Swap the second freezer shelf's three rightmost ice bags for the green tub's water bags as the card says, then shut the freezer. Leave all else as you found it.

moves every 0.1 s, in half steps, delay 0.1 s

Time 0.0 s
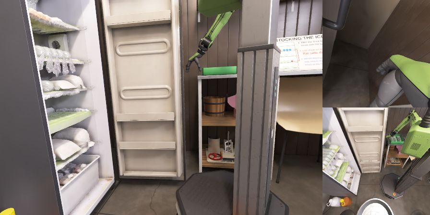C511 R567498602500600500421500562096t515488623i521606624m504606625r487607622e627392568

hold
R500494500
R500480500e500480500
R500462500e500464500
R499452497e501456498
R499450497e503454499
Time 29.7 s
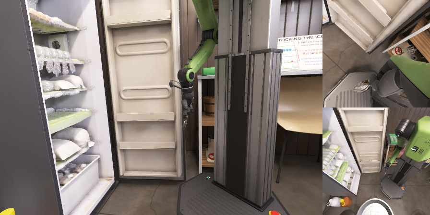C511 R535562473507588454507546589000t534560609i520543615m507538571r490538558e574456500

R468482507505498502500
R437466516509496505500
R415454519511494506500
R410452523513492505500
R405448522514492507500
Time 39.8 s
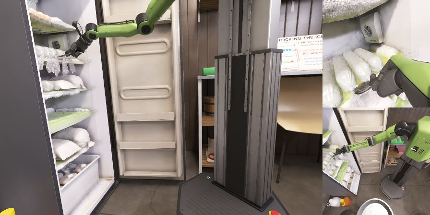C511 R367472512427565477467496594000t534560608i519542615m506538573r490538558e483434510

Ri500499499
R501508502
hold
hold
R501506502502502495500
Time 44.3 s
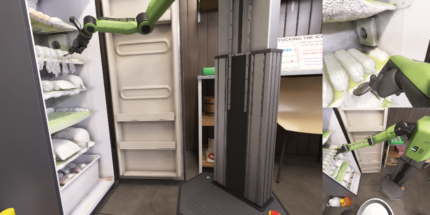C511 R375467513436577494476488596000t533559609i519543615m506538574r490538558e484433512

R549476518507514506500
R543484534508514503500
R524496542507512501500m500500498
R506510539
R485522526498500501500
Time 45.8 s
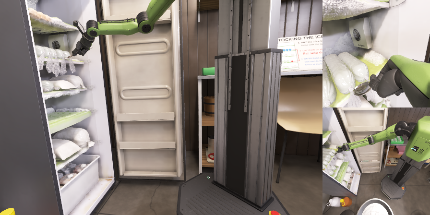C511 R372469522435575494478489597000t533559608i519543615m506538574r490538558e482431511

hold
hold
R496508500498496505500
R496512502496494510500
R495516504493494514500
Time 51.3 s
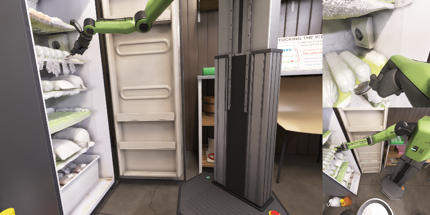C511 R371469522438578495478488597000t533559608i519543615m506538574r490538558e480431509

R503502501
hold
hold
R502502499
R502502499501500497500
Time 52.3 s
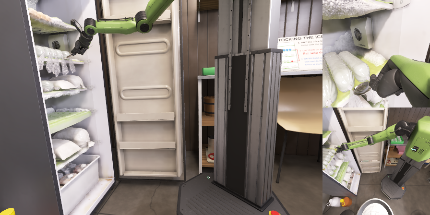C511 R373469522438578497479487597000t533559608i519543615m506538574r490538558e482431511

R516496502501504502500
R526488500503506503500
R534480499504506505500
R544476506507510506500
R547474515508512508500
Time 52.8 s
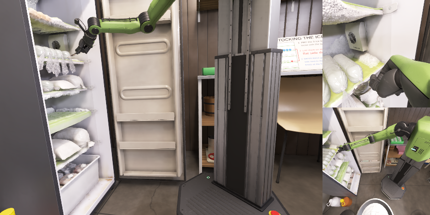C511 R380466523435576503485483597000t533559608i519543615m506538574r490538558e487429518

R543480530509516505500
R531490543508516503500
R509506542504508500500
R488520533500496500500
R473528518495490498500
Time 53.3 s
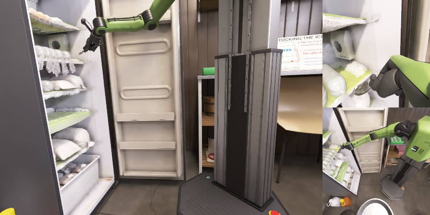C511 R385466533433574511492479597000t533559608i519543615m506538574r490538558e489425524

R469526509493490499500
R472516501495492498500
R476508499496494500500
R480504500497496499500
R485502500497496499500
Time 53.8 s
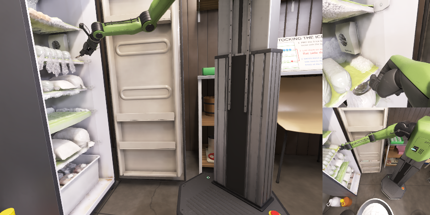C511 R378469533434575504486483598000t533559608i519543615m506538574r490538558e486428518

R487502499
R487502499498498501500
R486502497498496501500
R485502495498496501500
hold
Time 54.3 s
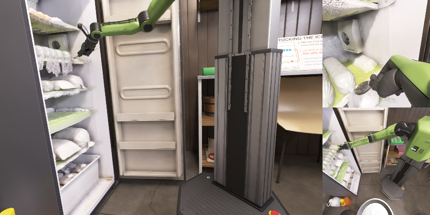C511 R375469533434575501484485597000t533559608i519543615m506538574r490538558e484429516

hold
R496504495
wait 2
R495508498496496506500
R494514500492494512500
R494516502491492515500
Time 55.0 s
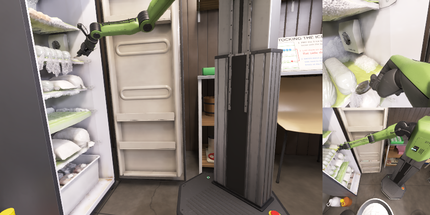C511 R375470533431572498483487598000t532560608i519543615m506538574r490538558e485429516

R493516503488492514500
R491518504487492514500
R496516506488494512500i500499499
R500512506492496508500t491494505
R499510503
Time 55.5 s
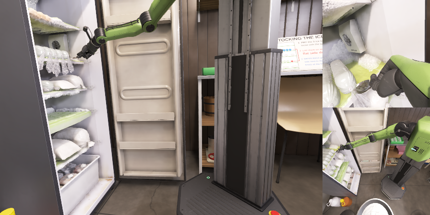C511 R374472534423562487478494597000t533560608i519543615m506538574r490538558e488428520

hold
hold
hold
hold
Re498510501
R500510500502502499500e500514504
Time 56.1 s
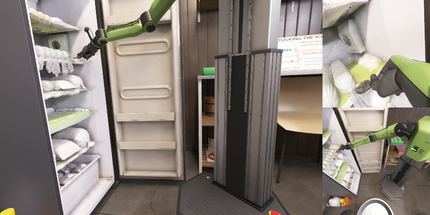C511 R374472534423562486478494597000t533560608i519543615m506538574r490538558e488429520

Re501514502
hold
R497508499
Rm500500498
hold
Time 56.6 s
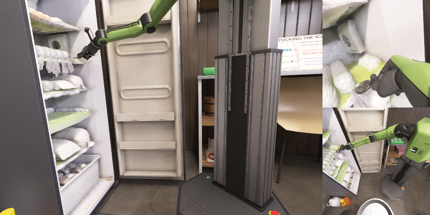C511 R374472534422561487479494598000t533560608i519543615m506538574r490538558e488430520

hold
R498508496 B501500499
R499508492501498497500 B503500496
R501508491 B506500490
R506508493502498499500 B509500485
R510510493502498499500 B512500481
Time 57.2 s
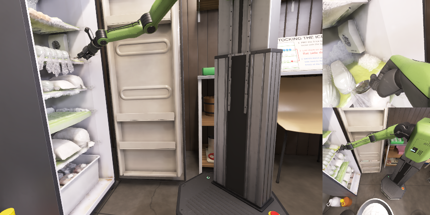C511 R374472535422561488479494598000t533560608i519543615m506538574r490538558e489430522

R508508488501496497500 B513500480
R501506479501496497500 B512500480
R498506472501494497500 B511500482
R495506469499494498500 B509500485
R491504469499494498500 B506500490
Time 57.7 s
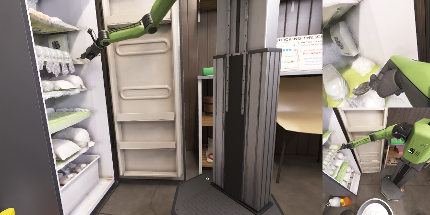C511 R377473540422562489481494598000t533559608i519543615m506538574r490538558e490430525

R486504469499496498500
R484504470501496497500
R486504474501496497500
R490504481
R491506487
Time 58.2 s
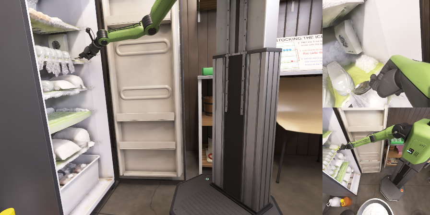C511 R375472536423562487479494598000t533560608i519544615m506538574r490538558e489432523

hold
R490506490
hold
hold
R490506494
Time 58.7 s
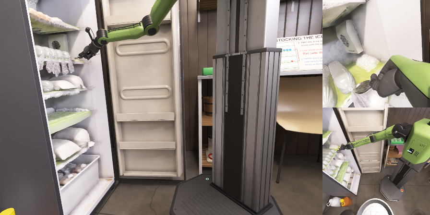C511 R375472535423562487479494598000t533561607i519544615m506539574r490538558e489433522

hold
R492504498
R485502497504496498500
R476502497504492498500
R471502497504490500500
R467502497504490500500
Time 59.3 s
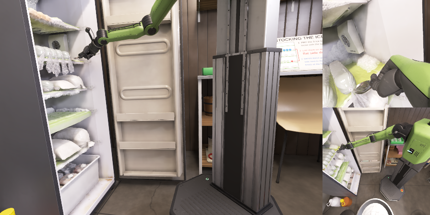C511 R374472536423563486476492597000t533561607i519543615m506538574r490538558e488433522

R460502494503492501500
R455502493500494500500
R465504498
R482502505
R487502509502498499500i500498499
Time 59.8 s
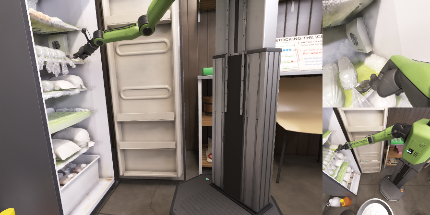C511 R367472535424563483471490595000t533560608i519543615m506538574r490538558e483434516

R481504510
R477504508
R476504506
R478504505
R480504506
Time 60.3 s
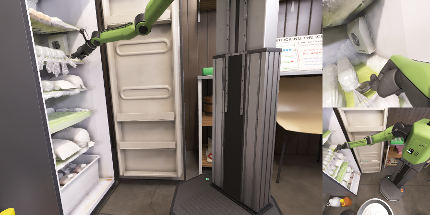C511 R362472537424562483470490595000t533560608i519543614m506538574r490538558e477433510

R481504508502498499500
R480504509
R480504509
R485504506
R493504504501500497500
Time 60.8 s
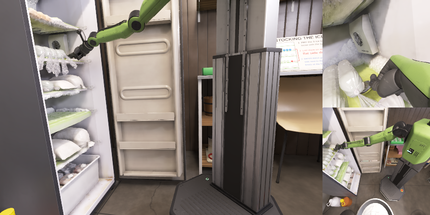C511 R357472538424562482469490594000t533560608i519543614m506538574r490538558e470429504

hold
R501504502
R500504500
R505504502500502500500
R518504499498502501500
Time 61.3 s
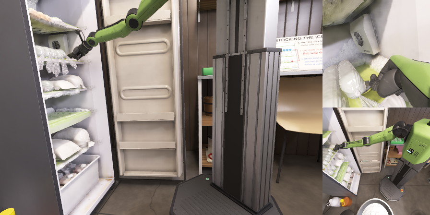C511 R357472538424562482468489594000t533560608i519543615m506538574r490538558e470429504

R529504498498504501500
R535504497496504500500
R535504497496504500500
R533504494496504500500
R531504495497504499500
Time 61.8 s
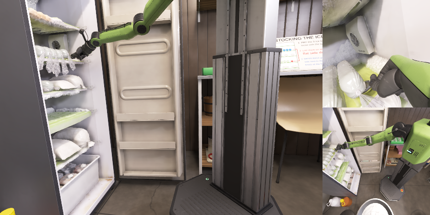C511 R364472537422561482472492596000t533560608i519543615m506538574r490538558e481434514

R530502493
R531502495499502498500
R532502492499502498500
R529502491497506499500
R527502488496512497500
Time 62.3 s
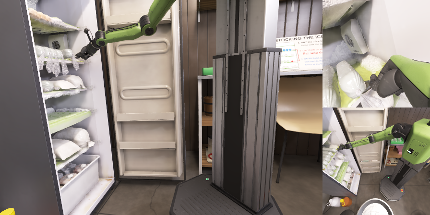C511 R372472536422561484475493596000t533560608i519543615m506538574r490538558e488432522

R526500486495516496500
R525498484494518497500
R525496482494520497500
R525496482494520497500
R525496482495518498500
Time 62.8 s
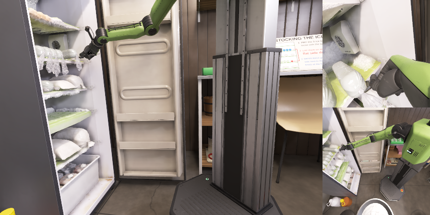C511 R378472533422563493490498600000t533559608i519543615m506538574r490538558e490433523

R525494484496516497500
R526496486496514497500
R523498488497512499500
R516500491497508499500
R509502495
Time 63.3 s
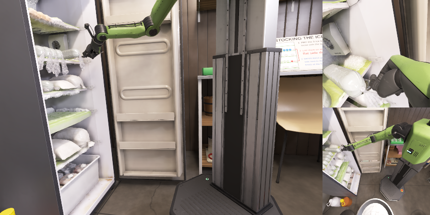C511 R384472530423564502503502600000t533559608i519543615m506538574r490538558e491434523

R502504499
R501506502500498500500
R501504502502496499500
R501504502
R500504500500498500500
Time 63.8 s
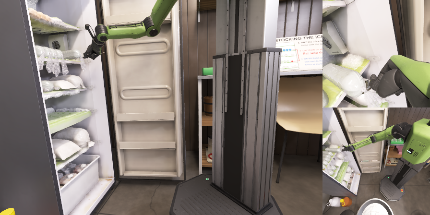C511 R385473530424565501503501600000t533559608i519543615m506538574r490538558e492434523

R502504499500498500500
R502502499
R500502500500498500500
R500502500500498500500
R502504499
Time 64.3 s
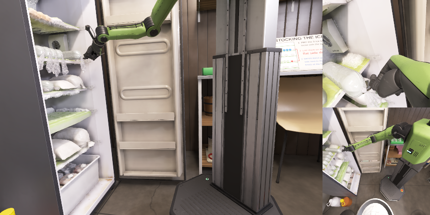C511 R385474530424565500501501600000t533559608i519543615m506538574r490538558e492434523

R503506501
R501506502502498499500
hold
hold
R499500498500500500500
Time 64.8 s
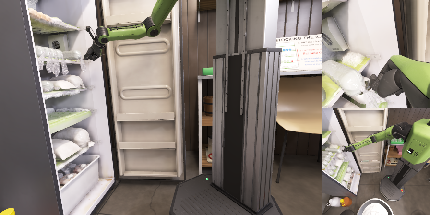C511 R385475531424566499500501600000t533559608i519543615m506538574r490538558e492434523

hold
hold
R509508500497502499500
R519518497496506500500
R534520491495514498500
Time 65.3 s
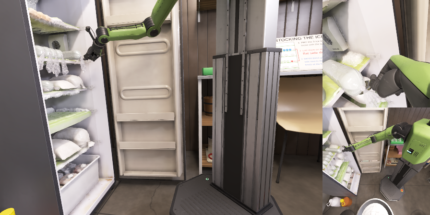C511 R387477530425566500501502600000t533559608i519543615m506538574r490538558e493435523

R545512482495520496500
R558506473496524493500
R566502467498526492500
R573504463498526492500
R575500462499524494500i501496497
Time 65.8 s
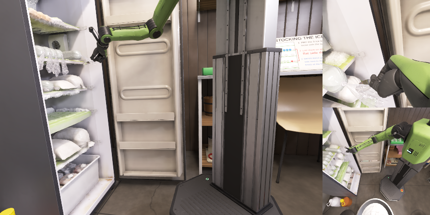C511 R399479527428569512520504598000t532561608i518548618m506539575r490538558e496438523

R580502459499522494500i501494497
R575496466499522494500t493495504r500500501
R572500473499522494500
R571504475499520494500t493496504
R568512466496514493500
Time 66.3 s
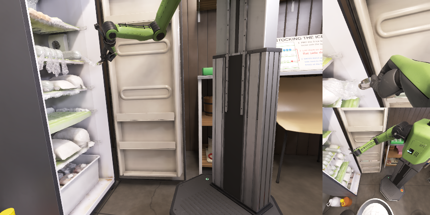C511 R421480518436573525541504591000t531560608i518548618m506538574r490537559e501442523

R560520452491506491500
R553530435485496490500
R550538423481488490500
R552540420480480488500
R557538420480474488500
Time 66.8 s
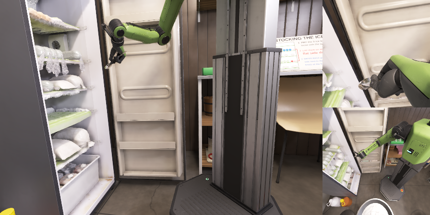C511 R434487504441580515538511592000t531560608i518548618m506538574r490537559e509450518

R561534419480468488500
R564530420480466488500
R567528423480462488500
R568528424479460491500
R568524427480460493500
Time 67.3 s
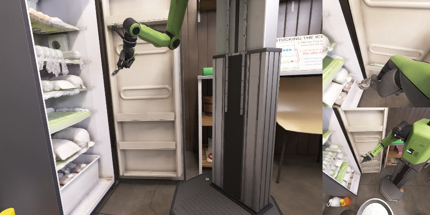C511 R451495483451585484512524596000t531560608i518548618m506538574r490537559e525455517

R566520433479460495500
R563518436478460498500
R565516440479458500500
R566514442479458502500
R568512441477460503500
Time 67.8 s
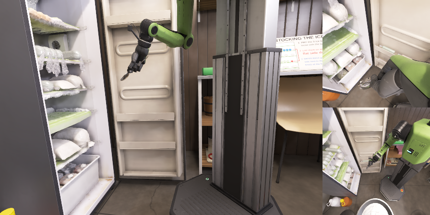C511 R468500466465581454478541588000t531560608i518548618m506538574r490537559e544454519

R570510440476462506500
R572508440473464510500
R578506442471464513500
R581504443473468517500
R574502451476476520500
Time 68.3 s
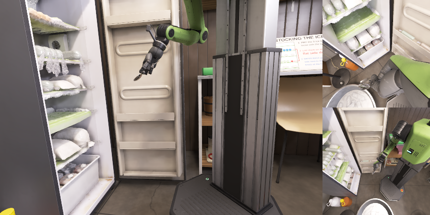C511 R489501448480563425446556562000t531560608i518548618m506538574r490537559e568447517

R563498461479484520500
R540498481488492516500
R516500496
R502500504
hold
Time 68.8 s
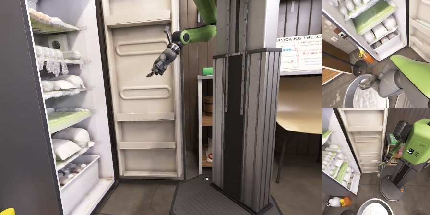C511 R498501443479553418435556552000t531560608i518548618m506538574r490537559e582442511

hold
hold
hold
hold
R500500500
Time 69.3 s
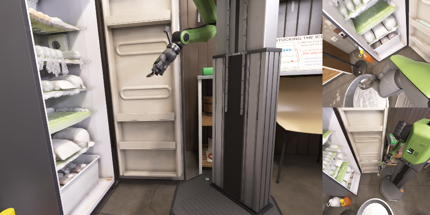C511 R498501443480553418436556552000t531560608i518548618m506538574r490537559e582442511

hold
R502498499500500500500
hold
B500500498
B499500493
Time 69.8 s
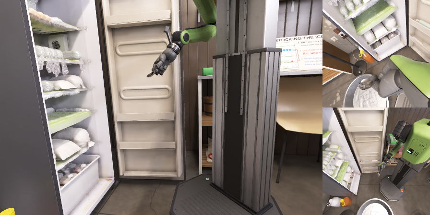C511 R498500443480553418436556552000t531560608i518548618m506538574r490537559e582442511

B499500485
B499500476
B499500468
B498500461
R500500500 B497500454
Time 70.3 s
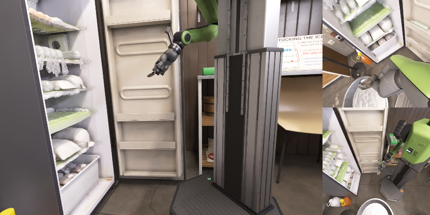C511 R499500449474553420440556557000t531560608i518548618m506538574r490537559e589442510

B497500447
B496500441
B496500436
R500500500 B496500430
B496500425
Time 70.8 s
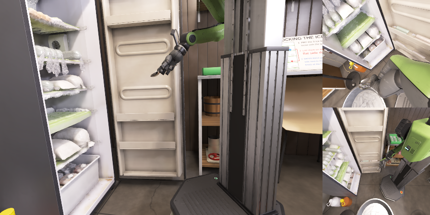C511 R506500466456553428455556569000t531560608i518548618m506538574r490537559e606442505

B496500422
B495500418
B495500415
B495500413
B495500412
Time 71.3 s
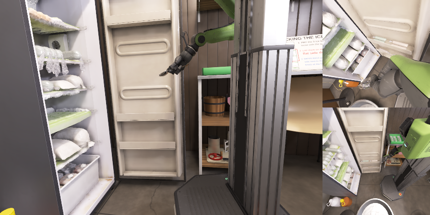C511 R517500483438553442474556579000t531560608i518548618m506538574r490537559e627441493

R500500500 B495500412
B495500412
B495501413
B495501415
B495500419
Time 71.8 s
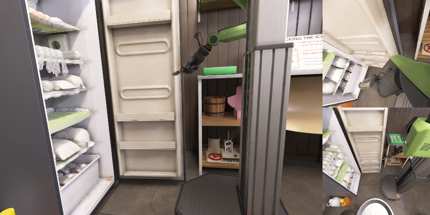C511 R537500498423553464500556583000t531560608i518548618m506538574r490537559e644441474

B496500422
B496500426
B496500430
B496500436
B497500443
